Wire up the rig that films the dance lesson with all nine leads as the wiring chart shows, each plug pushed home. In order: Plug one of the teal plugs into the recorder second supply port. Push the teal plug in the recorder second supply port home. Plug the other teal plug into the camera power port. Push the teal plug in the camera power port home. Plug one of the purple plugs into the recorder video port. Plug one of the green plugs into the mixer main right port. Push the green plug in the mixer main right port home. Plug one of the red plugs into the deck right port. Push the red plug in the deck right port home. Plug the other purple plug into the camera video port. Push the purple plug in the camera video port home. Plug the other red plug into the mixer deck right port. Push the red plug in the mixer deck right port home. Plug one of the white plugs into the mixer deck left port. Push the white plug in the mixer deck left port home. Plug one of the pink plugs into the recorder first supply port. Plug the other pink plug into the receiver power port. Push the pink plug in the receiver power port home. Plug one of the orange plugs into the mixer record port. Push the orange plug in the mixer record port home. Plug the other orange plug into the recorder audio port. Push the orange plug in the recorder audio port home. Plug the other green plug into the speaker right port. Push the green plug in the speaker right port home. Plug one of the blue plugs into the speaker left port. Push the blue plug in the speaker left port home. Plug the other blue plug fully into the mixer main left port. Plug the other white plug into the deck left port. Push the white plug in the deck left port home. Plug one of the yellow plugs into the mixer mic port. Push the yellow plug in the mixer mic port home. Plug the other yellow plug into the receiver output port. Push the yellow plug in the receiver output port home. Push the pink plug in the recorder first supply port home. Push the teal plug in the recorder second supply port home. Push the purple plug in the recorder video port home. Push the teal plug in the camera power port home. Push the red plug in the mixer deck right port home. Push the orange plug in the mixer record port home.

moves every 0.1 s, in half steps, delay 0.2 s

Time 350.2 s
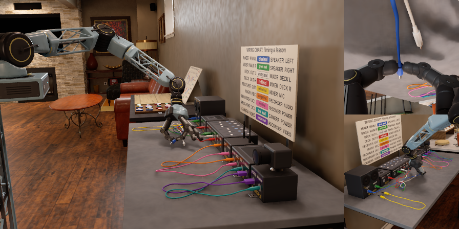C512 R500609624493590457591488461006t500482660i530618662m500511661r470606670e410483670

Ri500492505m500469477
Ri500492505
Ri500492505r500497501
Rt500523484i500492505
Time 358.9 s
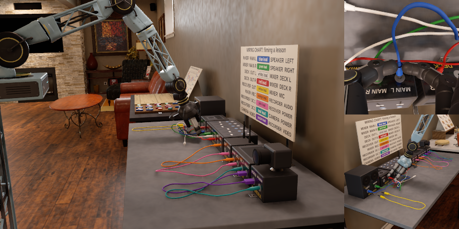C512 R530608655540591514488490599005t500481661i530621660m500510660r470625657e444449620

R513500502
R502498501
R499498502500500497500
R496498502501502496500
R498500503501504496500
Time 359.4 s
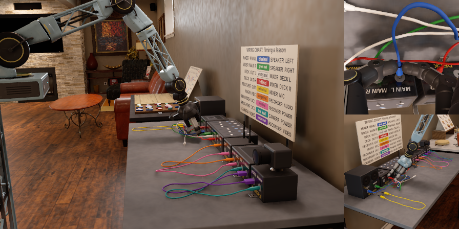C512 R530607654541590514488490599005t500481661i530621660m500510660r470625657e443448621

R498500503501506496500
R499498502
hold
hold
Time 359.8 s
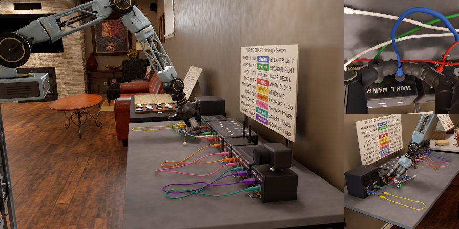C512 R530607655544589513492489599005t500481661i530621660m500510660r470625657e441448625

hold
R503500502
hold
R506500502
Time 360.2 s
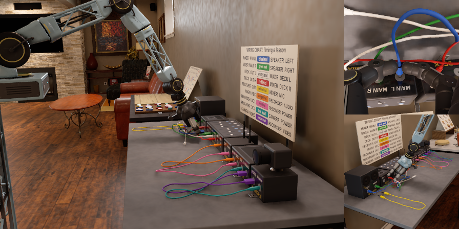C512 R530607655544589513492490599005t500481661i530621660m500510660r470625657e441448626

R508500503
R510498502
R512498504
R514498505
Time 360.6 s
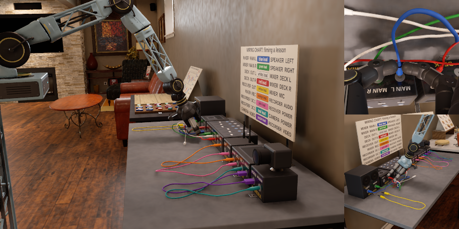C512 R530607655544589513492490599005t500481661i530621660m500510660r470625657e441448626

R515500503
R515500503
R510500502
hold
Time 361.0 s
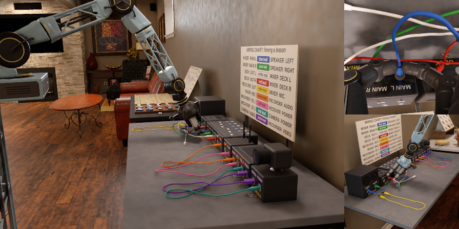C512 R531607655544589513492490599005t500481661i530621660m500510660r470625657e442449625

hold
hold
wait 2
R506500502t500504496m500503499r500501499
R502500501t500502496i500506494m500506500
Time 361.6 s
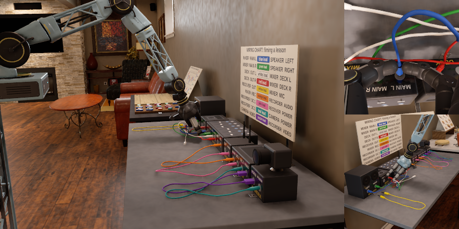C512 R532607655544589513492490599005t500481661i530621660m500510660r470625657e442449625

Rt500502495i500507493m500507499
R499500502500498500500m500506499r500501499
R492502497503494500500i500508492m500502500
R485504494506490499500i500508491m500499500
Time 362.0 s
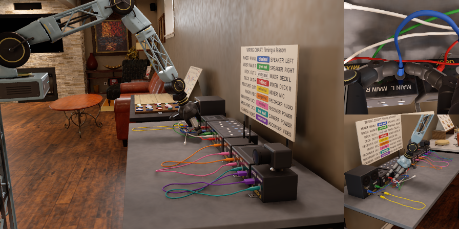C512 R532607655544589513491490599011t500482657i530622659m500516660r470624658e442449625

R483508493510486500500i500508491m500498501
R486512495511484498500
R492510494508488499500i500506492
Rt500500501i500506492
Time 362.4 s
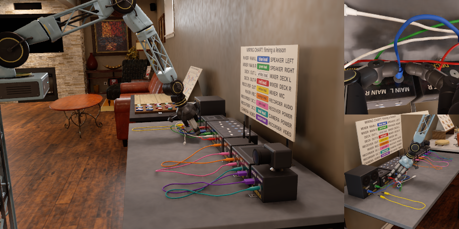C512 R529608654543587522482485597009t500483656i530625656m500516660r470624658e447448614

Rt500499501i500506491
Rt500499502i500507491
Ri500508490
Ri500508489
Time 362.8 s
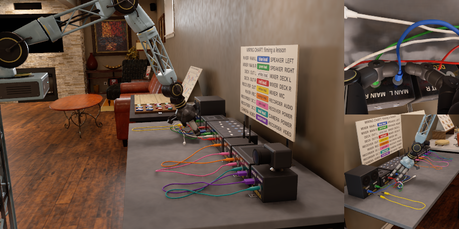C512 R528609654543587524479483596009t500483656i530626655m500516660r470624658e448448611

Rt500498502i500509489
R500502500i500508488
Ri500508489
Ri500508489
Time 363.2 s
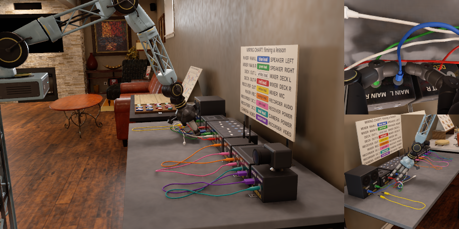C512 R528609654543587524480483596009t500483657i530629652m500516660r470624658e449448611

Rt500498501i500507490
Ri500506491
Rt500498501i500505491
Rt500498501i500505492
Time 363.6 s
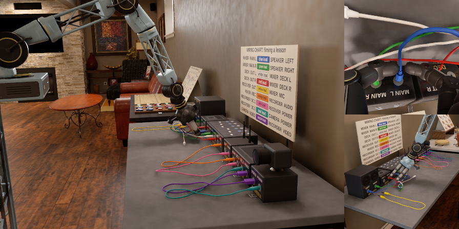C512 R528609654543587524479483596009t500483658i530632650m500516660r470624658e449448611

Rt500503500i500496503m500497500r500501499
R502502501t500505500i500494506m500495500
R504502501i500494506m500495500
Rt500505500m500495500
Rt500504500m500495500
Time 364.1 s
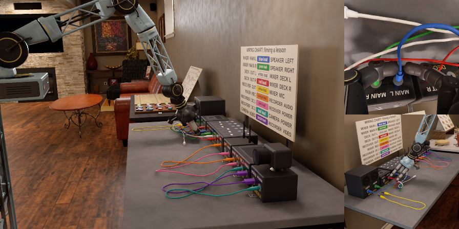C512 R528609654543587524479483596004t500485658i530625657m500513660r470623659e449448611

Rt500504500m500494500
R504500501t500500499m500499499
R512500501t500507495i500501499m500488493r500500499
R518498503t500514490i500498502m500478484r500497503
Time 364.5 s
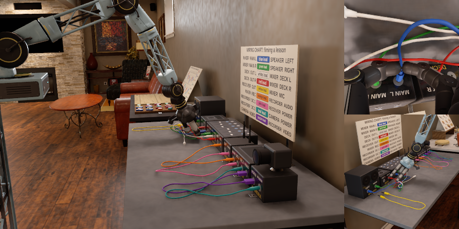C512 R529609654543587524480483596000t500487659i530622659m500510662r470623659e449448611

R522498503t500519487i500494505m500470478r500493505
R524496504i500492507r500492506
R528496502i500491507m500473481r500492506
R528496502t500516490i500492506m500475482r500492505
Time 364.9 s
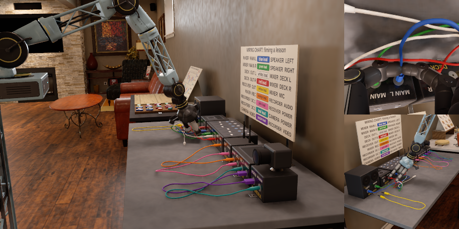C512 R530609655543587524480483596000t500490656i530617663m500506657r470616664e449450610

R520496502r500492505
Ri500496502m500474482r500492505
Rr500492505
Ri500499501r500492504
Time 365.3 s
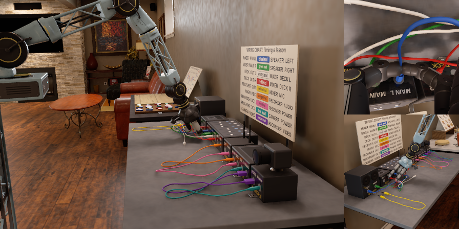C512 R532609655543587524480483597000t500490656i530609669m500507658r470606671e450450610

R516498501i500494503r500495502
R523498502r500497501
R525496503i500496502r500496502
R525494503i500495502
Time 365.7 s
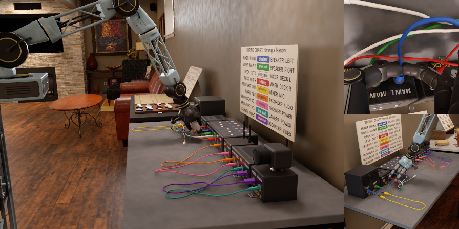C512 R532609655543587524481483597000t500490656i530603672m500507658r470599675e450450611

Ri500495502
R523498502
R523500502i500495502r500499500
R523498502
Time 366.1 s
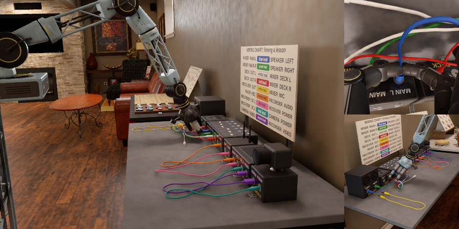C512 R532609655543587524481483597000t500490656i530598674m500507658r470595676e449450611

hold
hold
R513496499t500514491i500501500m500476484r500503499
R504496498t500504496i500512494m500489492r500513493
R501496498t500492501i500517491m500507500r500521488
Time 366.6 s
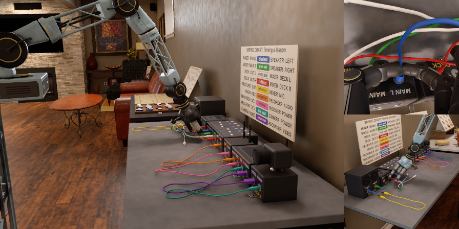C512 R532609655543587524481483597000t500490656i530596675m500507658r470594676e449450611

R500494497t500486502i500523485m500514502r500517490
R500488497t500485502i500517488m500516502r500516489
R498484496t500486502i500513490m500512502r500513490
R497480490t500488502m500504500
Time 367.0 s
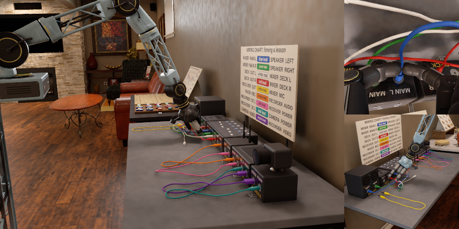C512 R532609655543587524480483596008t500484656i530615665m500515659r470613666e449449611

R494480484t500490502i500504496
R492474477i500502498
R490466473t500500501i500503497m500499500
R489462468t500504500i500505495
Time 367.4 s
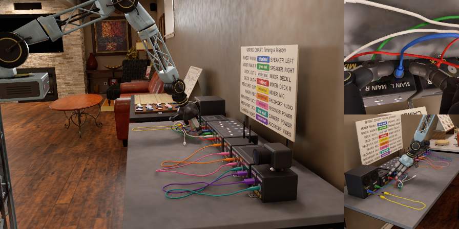C512 R530605653543587524480483596027t500472658i530623658m500523660r470625657e448444608

R486462464500498503500t500505499i500505495
R480466469499486509500t500504499i500505495
R474470474496474517500i500504496
R477480484491462523500i500502498e525498388
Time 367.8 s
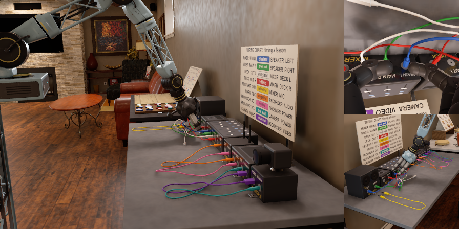C512 R528597646542587525478483596024t500474658i530624658m500522660r470625657e447436598

R483488493488454528500t500501500i500501499e532524403
R486494502485446531500
R492496497482446529500
R492500497480448528500
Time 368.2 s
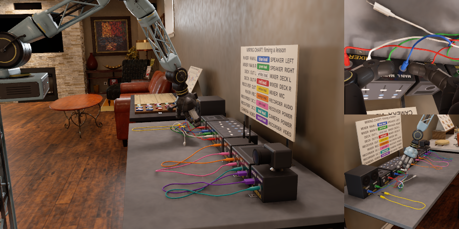C512 R522593644520594527454485588023t500476658i530624657m500522660r470625657e453439579

R490502503477448526500
R493502503474448523500
R494502501472448522500
R492502501470448518500
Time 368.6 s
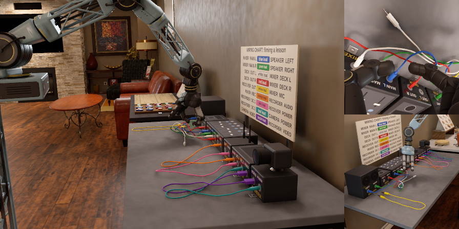C512 R520593643494599515427486566023t500476658i530624658m500522660r470625657e457449579

R492504501470450515500
R490504503468450511500
R490506503466448510500
R486520502467452506500
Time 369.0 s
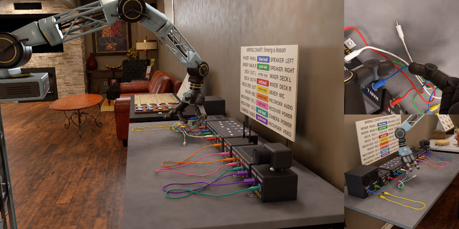C512 R518593642481598490408486538023t500476658i530624658m500522660r470625657e459458592

R483536500469458503500
R480548501477468501500
R483550503484478501500
R488534499490488500500
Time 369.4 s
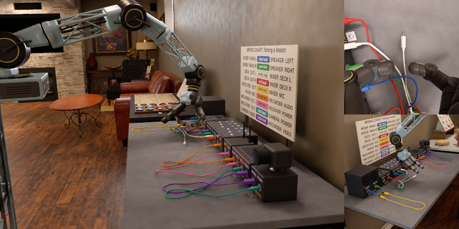C512 R515599642485592464401487509023t500476658i530624658m500522660r470625657e457466606

R496514499
hold
hold
R496506492500502500500
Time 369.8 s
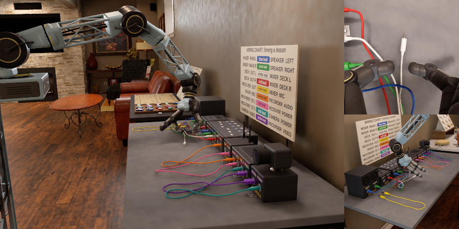C512 R514604642488590458401487502023t500476658i530624658m500522660r470625657e456469610

R493510483500504500500
R491512471501506498500
R490514469501508498500
R490518473500508500500
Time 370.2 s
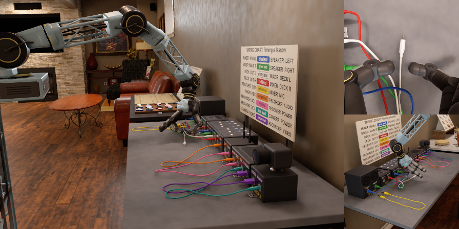C512 R513606639487590458401488504023t500476658i530624658m500522660r470625657e457468608

R492522480500506500500
R496526488500504500500
R499528494
R500526500
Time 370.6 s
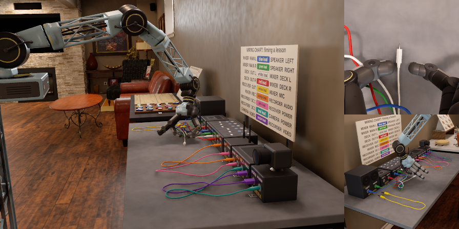C512 R511610634486590459401488509023t500476658i530624658m500522660r470625657e458469606

R499522502
R500516500
R498512499
R500508500
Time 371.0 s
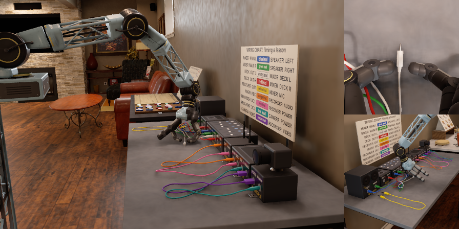C512 R511615634485590459401488509023t500476658i530624658m500522660r470625657e458473607

Rt500500501
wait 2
Rt500502501i500501499m500497500
R497504500t500503501m500495500
Rt500503501
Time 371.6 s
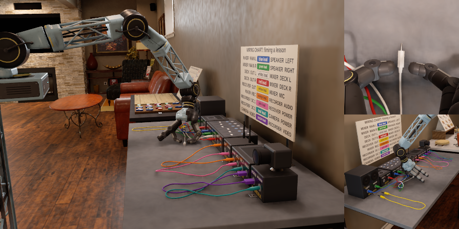C512 R511615634486590459401489510021t500477657i530624658m500521660r470625657e458473607

Rt500503501m500495500
Rt500503501m500495500
Rt500503501m500495500
Rt500503501m500495500
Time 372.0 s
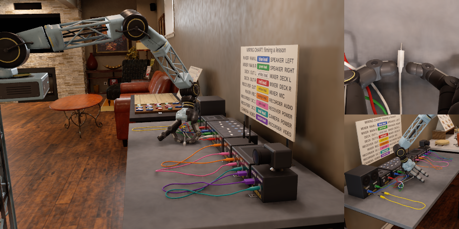C512 R511615634486590459401489509011t500481657i530623658m500516660r470625657e458473607

Rt500503500m500495500
Rt500503500m500495500
R498502499t500502499i500501499m500495497r500499501
R498498499t500503499i500499500m500494497r500498502
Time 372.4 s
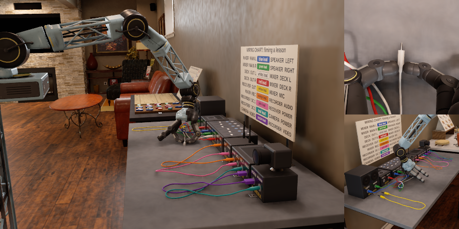C512 R511615634486590459401489509005t500483658i530623658m500511661r470625657e458473607

R498492499i500499501r500497503
R498484499t500504498i500499501m500494497r500497503
R500478500i500499500m500493497r500496503
R500476500t500505497i500498502m500492496r500495504
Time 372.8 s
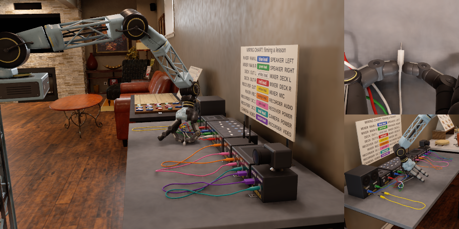C512 R511614634486590459401488509004t500483658i530620661m500511660r470622659e458472607

R500476500t500506497i500497503r500496503
Ri500493505m500491495r500498501
R500494500t500507496i500495504m500490494
Rm500489494r500501499
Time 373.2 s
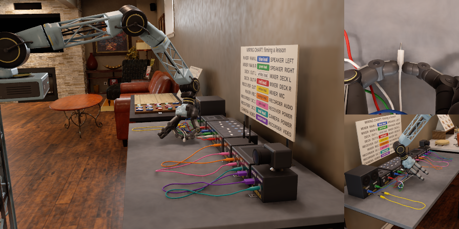C512 R511610634486590459401488509004t500483658i530616664m500510660r470613667e457468606

Rt500508496i500502499m500488493r500502499
hold
Rt500509495i500499501m500487492r500502499
Ri500508493r500507494
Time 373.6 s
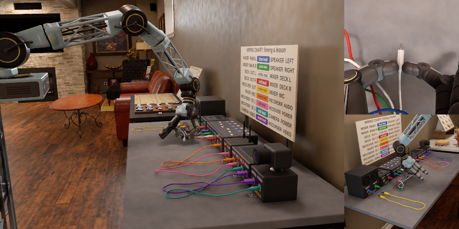C512 R511609634485590459401488509004t500483658i530612667m500510660r470611668e457468606

Rr500508494
Ri500506495r500507495
Ri500507495r500507495
Rr500506495
Ri500506495r500507494
